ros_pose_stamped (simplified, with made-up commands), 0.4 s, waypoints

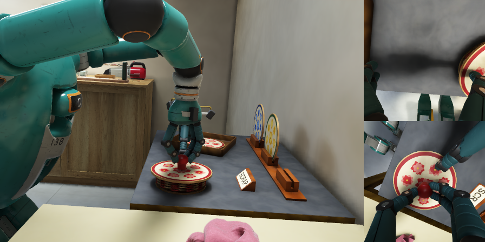R 463 -43 75, 0 1 -100, 81 59 0, 20, tips 0 -20 144, 12 17 145, -12 18 146. L 462 108 46, 0 6 -100, 1 -100 -6, 126, tips 0 94 132, 12 -93 134, -12 -94 134. Base. Camera 486 -883 338, -3 98 -20, 100 5 6
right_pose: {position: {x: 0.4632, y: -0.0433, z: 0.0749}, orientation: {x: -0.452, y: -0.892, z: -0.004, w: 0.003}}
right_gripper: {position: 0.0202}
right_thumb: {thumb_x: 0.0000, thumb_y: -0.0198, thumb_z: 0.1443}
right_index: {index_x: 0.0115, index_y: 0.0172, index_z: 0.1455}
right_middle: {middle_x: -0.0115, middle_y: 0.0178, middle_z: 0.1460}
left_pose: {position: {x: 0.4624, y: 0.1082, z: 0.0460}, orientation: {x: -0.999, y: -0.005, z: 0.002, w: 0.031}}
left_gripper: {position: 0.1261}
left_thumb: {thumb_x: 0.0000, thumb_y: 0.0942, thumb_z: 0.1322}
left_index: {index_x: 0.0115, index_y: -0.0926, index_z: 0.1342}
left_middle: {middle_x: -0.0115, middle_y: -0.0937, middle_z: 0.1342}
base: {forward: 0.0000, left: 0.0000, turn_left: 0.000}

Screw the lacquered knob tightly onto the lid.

right_pose: {position: {x: 0.4641, y: -0.0428, z: 0.0729}, orientation: {x: -0.793, y: -0.610, z: 0.000, w: 0.001}}
right_gripper: {position: 0.0060}
right_thumb: {thumb_x: 0.0000, thumb_y: 0.0097, thumb_z: 0.1289}
right_index: {index_x: 0.0115, index_y: -0.0072, index_z: 0.1339}
right_middle: {middle_x: -0.0115, middle_y: -0.0079, middle_z: 0.1342}
left_pose: {position: {x: 0.4626, y: 0.1087, z: 0.0449}, orientation: {x: -0.999, y: -0.004, z: 0.002, w: 0.034}}
left_thumb: {thumb_x: 0.0000, thumb_y: 0.0935, thumb_z: 0.1332}
left_index: {index_x: 0.0115, index_y: -0.0936, index_z: 0.1339}
left_middle: {middle_x: -0.0115, middle_y: -0.0941, middle_z: 0.1341}
base: {forward: 0.0003, left: 0.0001, turn_left: 0.000}
